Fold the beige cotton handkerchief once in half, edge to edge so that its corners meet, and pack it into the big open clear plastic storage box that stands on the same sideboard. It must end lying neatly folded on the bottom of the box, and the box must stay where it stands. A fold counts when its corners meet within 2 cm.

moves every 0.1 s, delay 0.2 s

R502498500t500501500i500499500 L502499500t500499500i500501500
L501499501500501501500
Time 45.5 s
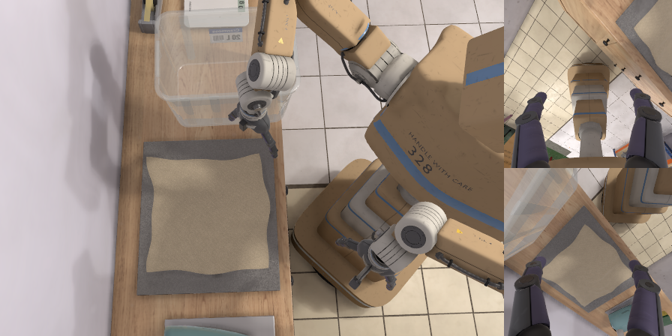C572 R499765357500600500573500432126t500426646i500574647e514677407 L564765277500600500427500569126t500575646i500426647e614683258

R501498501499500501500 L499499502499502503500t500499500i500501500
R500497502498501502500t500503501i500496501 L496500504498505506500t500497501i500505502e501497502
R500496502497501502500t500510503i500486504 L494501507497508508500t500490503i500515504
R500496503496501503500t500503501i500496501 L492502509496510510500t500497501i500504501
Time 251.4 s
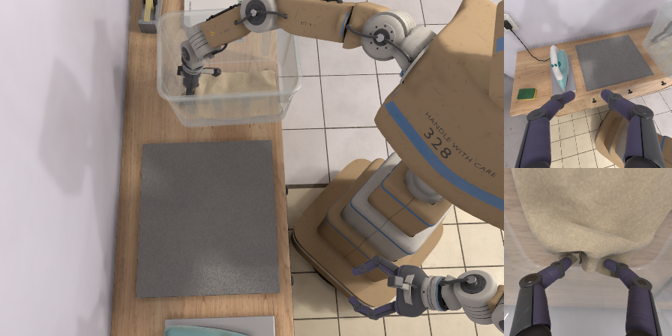C572 R447823420476597499503500400050t500466646i500533647e507718416 L551733262430571513518500598040t500528646i500472647e642689221

Rt500495500i500505500
R502500500500499500500t500495500i500505500
R502499500t500494500i500507500
Rt500494500i500507500
R501499500t500494499i500508500
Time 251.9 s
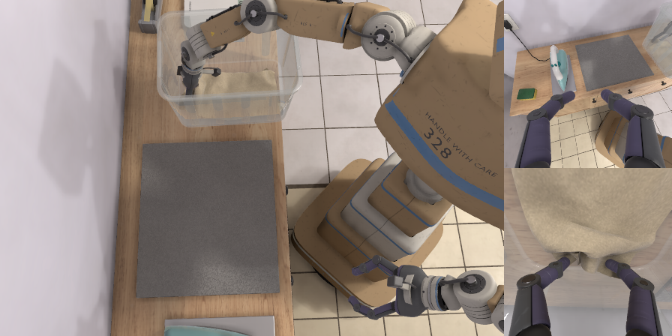C572 R447823420476597499504500400059t500461646i500537646e507718416 L551733262430571513518500598040t500528646i500472647e642689221

hold
R502499499501499501500t500495500i500507500
Rt500498501
R502499500t500499501i500506501
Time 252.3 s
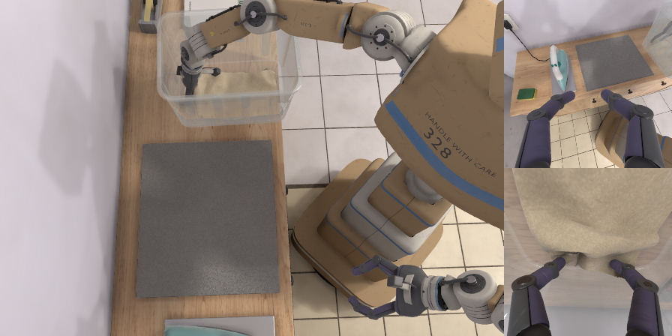C572 R447823420476597499504500400071t500456645i500543646e507718416 L551733262430571513518500598040t500528646i500472647e642689221

R501500500
R501500500500499500500t500499500i500505501
Rt500498500
hold
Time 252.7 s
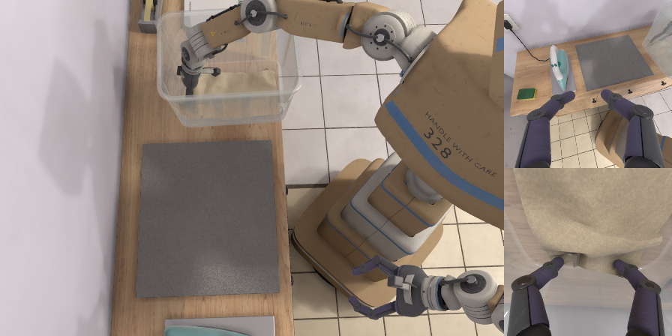C572 R446823421475597499505500400078t500454646i500548646e507718415 L551733262430571513518500598040t500528646i500472647e642689221

Rt500501500i500501500
Rt500506500i500492500
Rt500511499i500484499
Rt500514499i500477499
R502499500t500512499i500482499
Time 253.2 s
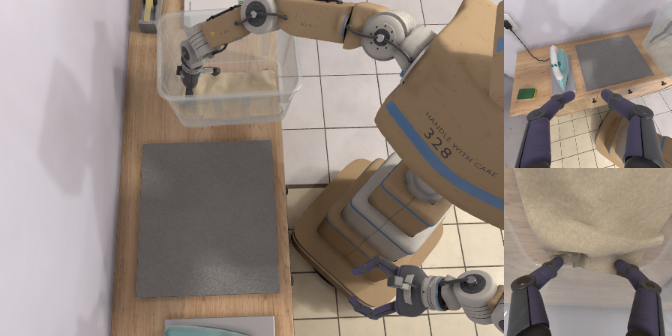C572 R446823420475597498506500400075t500456646i500548646e507718415 L551734262430571513518500598040t500528646i500472647e642689221

R502499500i500491499
Rt500501500i500501500
Rt500498501
R501499500500499500500t500484501i500517501
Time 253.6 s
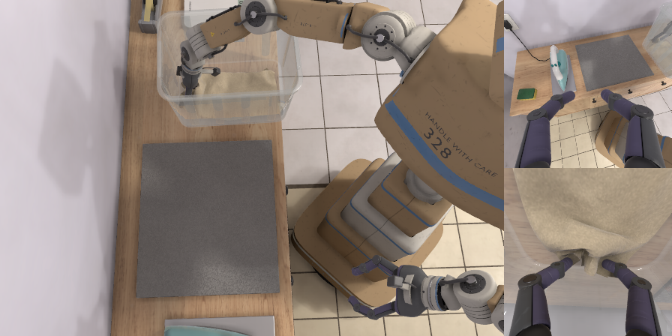C572 R446823421475597499506500400044t500469645i500529645e507718415 L551733262430571513518500598040t500528646i500472647e642689221

Rt500494501i500506501
R502499500500499500500t500485500i500517501
Rt500493500i500510501
R501499500500499500500t500481499i500523500
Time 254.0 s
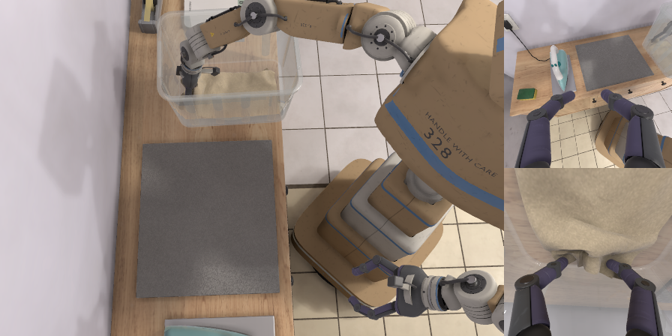C572 R446823421475597499506500400061t500460646i500537646e507718415 L551733262430571513518500598040t500528646i500472647e642689221

Rt500496500i500514500
Rt500493500i500520498
R502499499501499500500t500499500i500512498
R502499500t500494500i500512498
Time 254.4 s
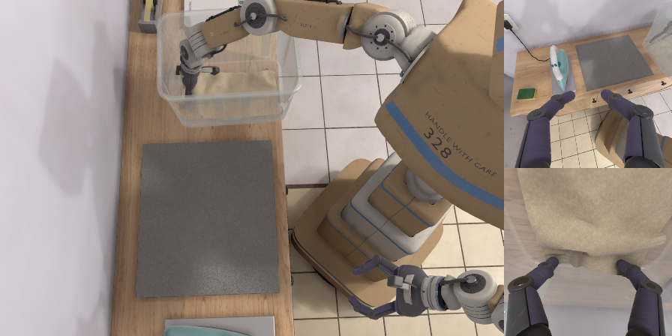C572 R446823421476597498508500400097t500446646i500559646e507719415 L551734262430571513518500598040t500528646i500472647e642689221

R501498500500499500500t500494500i500505499
R501498500t500493500i500498501
R501498500500499500500t500493500i500495502
Rt500494500i500495502
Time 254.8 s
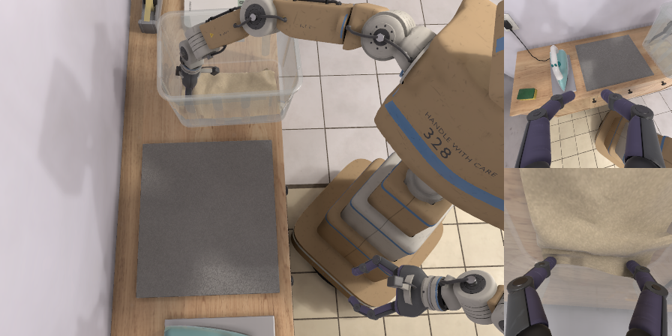C572 R445823421476597498509501400114t500438646i500569645e507719414 L551733262430571513518500598040t500528646i500472647e642689221

R502499500t500494499i500498501
R502500500500499500500
R501499500t500496499i500501501
hold
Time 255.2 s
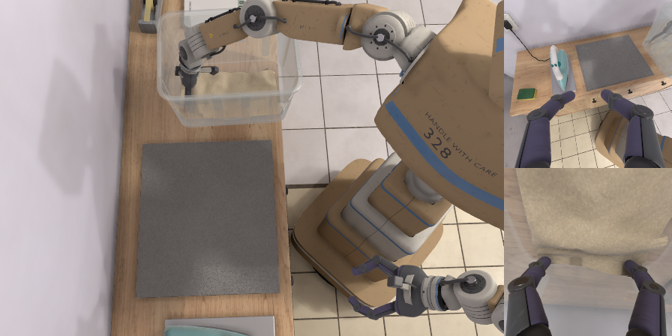C572 R445823421476597498510500400118t500432646i500566646e507720413 L551733262430571513518500598040t500528646i500472647e642689221

Rt500497500i500502501
R502500500500499500500i500502501
Rt500499501i500504501
R502499500501499500500
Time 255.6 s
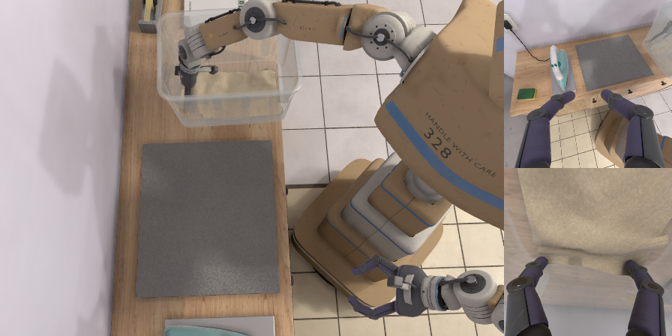C572 R445823421476597497511500401124t500428645i500568647e507720413 L551733262430571513518500598040t500528646i500472647e642689221

Rt500499501i500504500
R501500500501499500500
hold
hold
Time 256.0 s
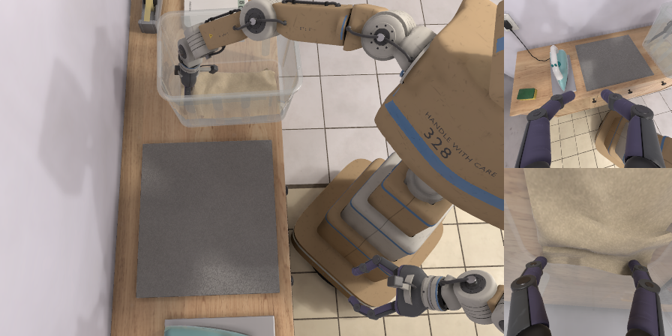C572 R445823421476597497512500401126t500427646i500575646e507721412 L551733262430571513518500598040t500528646i500472647e642689221

R501499499501499501500
Rt500504501i500492502
Rt500508502i500486504
Rt500509503i500484505
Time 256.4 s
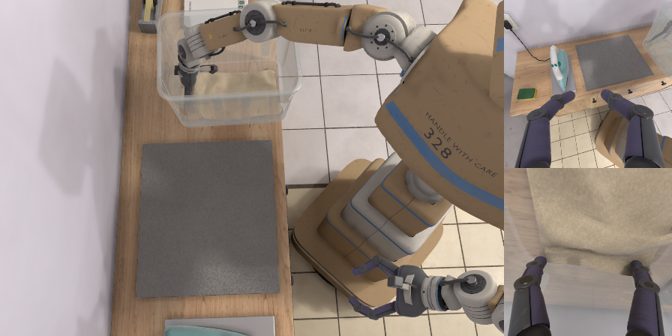C572 R445823421476597497512500401126t500427646i500576646e507721412 L551733262430571513518500598040t500528646i500472647e642689221

R502497500500500500500t500506502
R503493500501500500500t500501500i500492502
R503487501t500495498i500501499
R504480501t500491497i500509497
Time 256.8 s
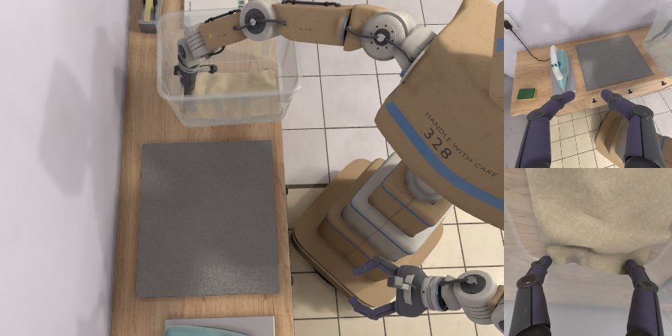C572 R444822421476597496513499401113t500436649i500565650e507719413 L551734262430571513518500598040t500528646i500472647e642689221

R505476500i500510497
R507477500
R507479500
R505487500
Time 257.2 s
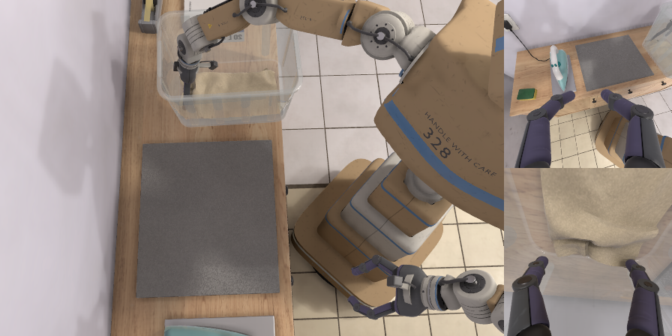C572 R446814421476597498513501401126t500427646i500572647e508710420 L551733262430571513518500598040t500528646i500472647e642689221

R503494499
hold
hold
R506494501500500499500t500501500
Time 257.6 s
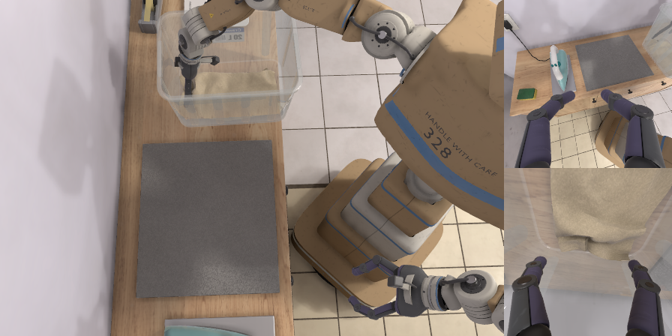C572 R447811421476597498513501401126t500426646i500573647e508707423 L551734262430571513518500598040t500528646i500472647e642689221

R511488501500501497500t500506502i500493503
R517480502500502496500t500504500i500496500
R524474502500503494500t500508502i500488503
R530471502500503493500t500501499i500500498
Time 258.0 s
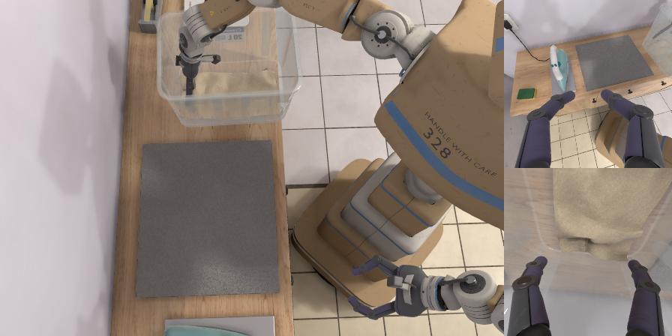C572 R451807421479598498511500401121t500431647i500568648e510703426 L551734262430571513518500598040t500528646i500472647e642689221

R534470502500503492500t500502499i500500498
R537472502500502492500i500501498
R538475502500502492500t500503499i500498499
R540477502500502492500t500504500i500496500
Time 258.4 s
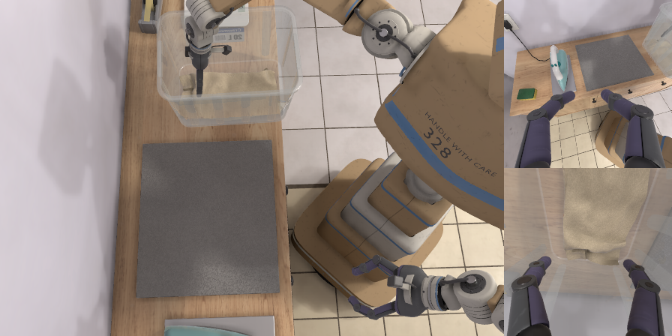C572 R464795422489599499507500400115t500434646i500565647e516694434 L551733262430571513518500598040t500528646i500472647e642689221

R541478502500501491500t500504500i500496500
R541480501500501492500t500503500i500496500
R542481501500501492500t500503500i500496500e517489512
R543483501500501492500i500496500e517490511
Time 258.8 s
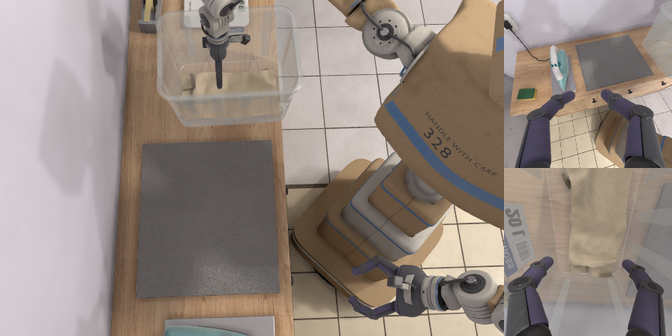C572 R481786423500600500505500400105t500439646i500561647e524686440 L551733262430571513518500598040t500528646i500472647e642689221

R543485501500501493500t500502500i500496500e517490510
R541487501500501493500t500501500i500496500
R536490501500501494500t500504501i500492501
R528494501500500496500t500516501i500475500
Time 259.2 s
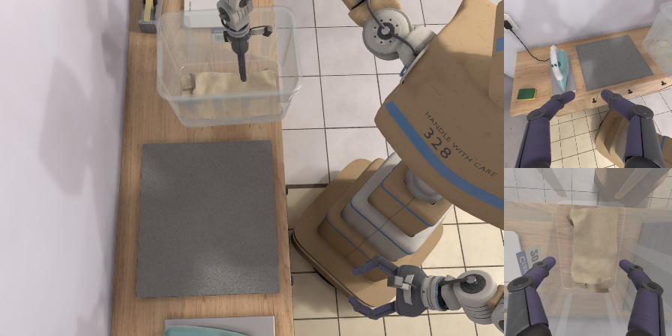C572 R497781424508600501504500400099t500442646i500557647e532682445 L551733262430571513518500598040t500528646i500472647e642689221

R519496500500500497500t500503500i500499500
R510497500t500501499i500498499
R504498500t500495499i500511499
hold
